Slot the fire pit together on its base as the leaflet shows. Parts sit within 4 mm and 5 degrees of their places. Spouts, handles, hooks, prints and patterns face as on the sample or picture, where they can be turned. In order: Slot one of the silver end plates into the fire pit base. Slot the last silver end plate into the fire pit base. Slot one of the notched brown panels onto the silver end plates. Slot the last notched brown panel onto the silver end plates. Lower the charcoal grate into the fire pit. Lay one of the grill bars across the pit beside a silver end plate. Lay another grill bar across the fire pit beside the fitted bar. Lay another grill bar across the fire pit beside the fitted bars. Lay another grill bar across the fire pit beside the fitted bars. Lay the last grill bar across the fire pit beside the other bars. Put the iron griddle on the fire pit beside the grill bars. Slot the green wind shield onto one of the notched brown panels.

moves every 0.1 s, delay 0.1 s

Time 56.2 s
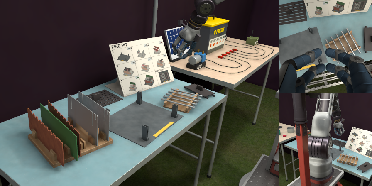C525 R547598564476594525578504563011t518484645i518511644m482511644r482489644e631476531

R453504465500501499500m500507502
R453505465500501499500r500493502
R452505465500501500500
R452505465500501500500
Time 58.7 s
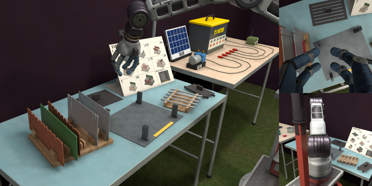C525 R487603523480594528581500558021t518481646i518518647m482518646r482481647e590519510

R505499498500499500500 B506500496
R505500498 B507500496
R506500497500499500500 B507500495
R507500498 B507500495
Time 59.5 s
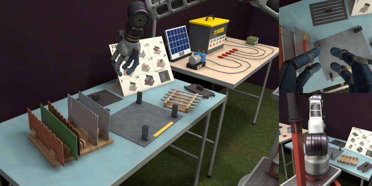C525 R487603523480594528581500558021t518481646i518518647m482518646r482481647e589513508

R508500496500498500500 B511500492
R509500498500498499500 B511500492
R509500496 B512501492
R510500496500498500500 B513501492
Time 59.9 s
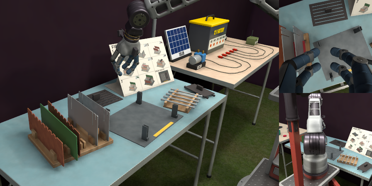C525 R487603523480594528581500558021t518481646i518518647m482518646r482481647e587509507

R510500496 B513500491
R510500496500498500500 B514501490
R510501496499498500500 B514501490
R511500495500498500500 B515501490
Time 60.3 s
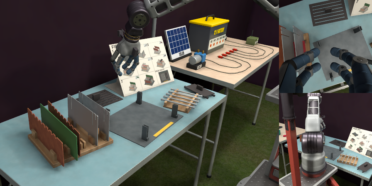C525 R487603522480594528581500558021t518481646i518518647m482518646r482481647e585505505

R511500497500498500500 B515501490
R512500495500498500500 B515502489
R511500496500498500500 B515502489
R512499496500498500500 B516502489
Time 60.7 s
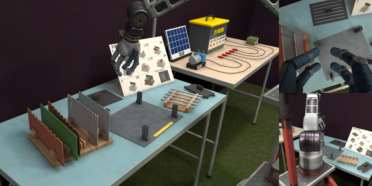C525 R487603522480594528581500558021t518481646i518518647m482518646r482481647e584500504

R511500496500497499500 B517501489
R512500496 B517502488
R512501496500498500500 B517503488
R513499496500498500500 B517503488
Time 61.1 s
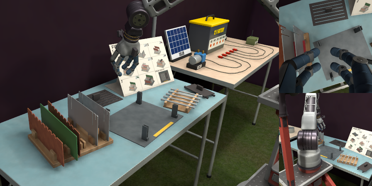C525 R487603522480594528581500558021t518481646i518518647m482518646r482481647e581497501

R512500497500497500500 B518502488
R512500496500497500500 B518502488
R512500496500497500500 B518503488
R512500496 B518504487
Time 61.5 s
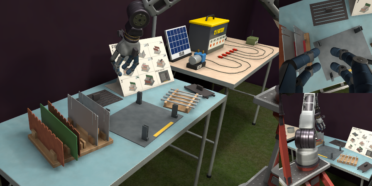C525 R487603522480594528581500559021t518481646i518518647m482518646r482481647e579493499

R512500496500498500500 B518504487
R512500496500497500500 B519503487
R513500496500497500500 B519503487
R512501497500497499500 B519504487
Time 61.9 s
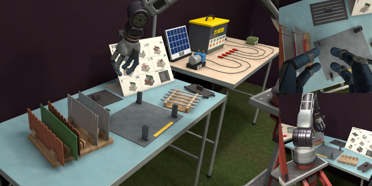C525 R487603522480594528581500559021t518481646i518518647m482518646r482481647e576489497

R512500496 B518505487
R511500496500498500500 B518504487
R512500496500497500500 B518504487
R511500498500497500500 B518505487
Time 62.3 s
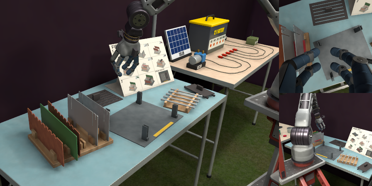C525 R487603522480594528581500558021t518481646i518518647m482518646r482481647e574486495

R511500497500497500500 B518505487
R511500498500498500500 B519504487
R511499497500498500500 B518505487
R511500497500498500500 B518506488
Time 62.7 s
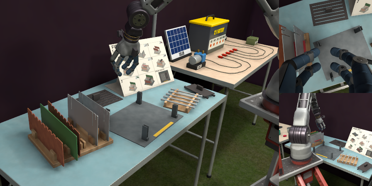C525 R487603522480594528581500558021t518481646i518518647m482518646r482481647e571484492

R511500497500497500500 B517505488
R509500498500497500500 B518505488
R510500498 B517506487
R510500498500498500500 B517506488
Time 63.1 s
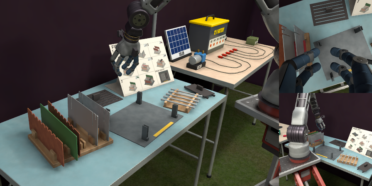C525 R487603522480594528581500558021t518481646i518518647m482518646r482481647e569481490

R510500498500497500500 B516505488
R508499498500497500500 B516505488
R509501498500498499500 B516506488
R508501498500498499500 B516506489
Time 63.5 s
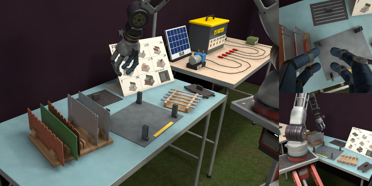C525 R487603522480594528581500558021t518481646i518518647m482518646r482481647e566480488

R508500498500498500500 B515506489
R508500499500498500500 B514506489
R508499499500498500500 B514505490
R507500499500498500500 B514505490
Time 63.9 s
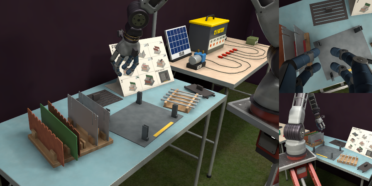C525 R487603522480594528581500558021t518481646i518518647m482518646r482481647e564478486

R507500498500498500500 B513506490
R507500498500498500500 B512506490
R506501499500498500500 B512505491
R506500499500498500500 B512505492
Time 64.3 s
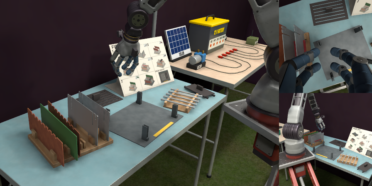C525 R487603522480594528581500559021t518481646i518518647m482518646r482481647e562477484

R505499499 B512505492
R506500499500499500500 B511505492
R505500500500498500500 B510504492
R505500499 B509504493
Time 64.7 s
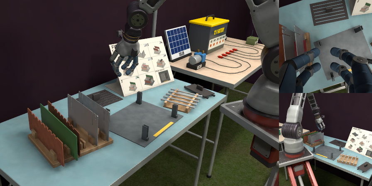C525 R486603521480594528581500559021t518481646i518518647m482518646r482481647e561476482

R504500500 B509504493
R505500499500499500500 B508504493
R503501500 B508504494
R504500499500498500500 B507504495
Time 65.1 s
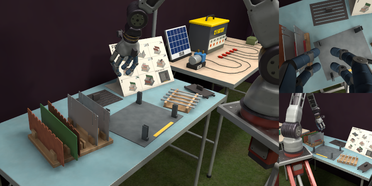C525 R487603522480594528581500558021t518481646i518518647m482518646r482481647e559475481

R502500499 B507503495
R503499500 B506503495
R502500500 B505503495
R503500499500499500500 B505502496
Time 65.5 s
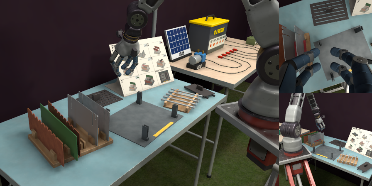C525 R486603521480594528581500558021t518481646i518518647m482518646r482481647e558475480

R502501500 B504502497
B503502498
R502499499 B503502498
hold
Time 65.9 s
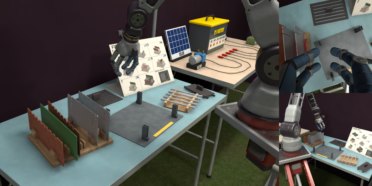C525 R486603522480594528581500558021t518481646i518518647m482518646r482481647e558474480

B502501498
hold
R501500500
hold
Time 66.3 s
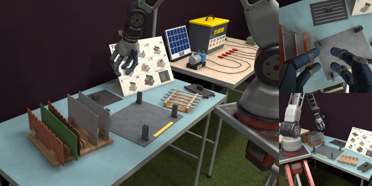C525 R486603521480594528581500558021t518481646i518518647m482518646r482481647e558474480

hold
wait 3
Re502501498
R501499500e503503497
Re504504496
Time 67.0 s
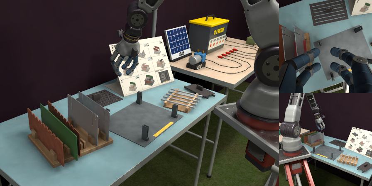C525 R486603521480594528581500558021t518481646i518518647m482518646r482481647e558475479

Re505504495
Re505506494
Re506508493
Re507509493
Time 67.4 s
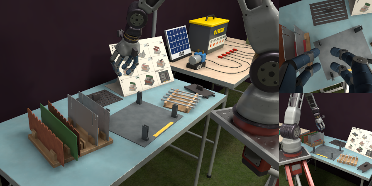C525 R486603521480594528581500558021t518481646i518518647m482518646r482481647e560477477

Re507510492
R500499500e508511491
Re508513491
Re509514490
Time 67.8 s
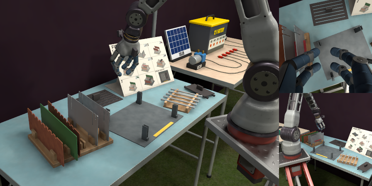C525 R486603521480594528581500558021t518481646i518518647m482518646r482481647e563481473

Re509515490
Re509515490
Re509515490
Re509516490
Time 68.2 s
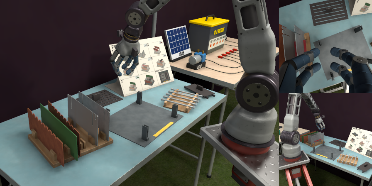C525 R486603521480594528581500558021t518481646i518518647m482518646r482481647e567488469

Re508517490
Re508517491
Re508517491
Re508518491
